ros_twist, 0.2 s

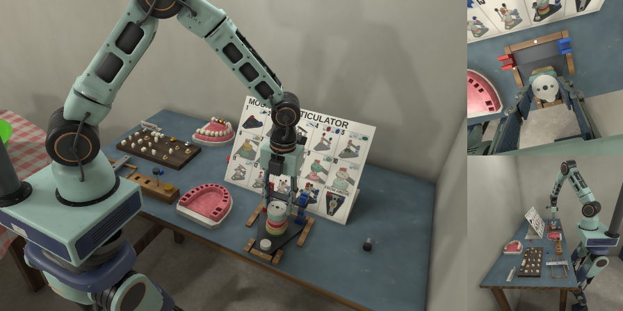R 296 -400 954, 0 -2 -100, 1 -100 2, 53. Base. Camera -387 -623 1586, 73 39 -56, 47 -88 1

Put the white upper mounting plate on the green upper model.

twist: {linear: {x: 0.000, y: 0.000, z: 0.000}, angular: {x: 0.00, y: 0.00, z: 0.00}}
gripper: {position: 0.066}
cmd_vel: {linear: {x: 0.000, y: 0.000}, angular: {z: 0.00}}
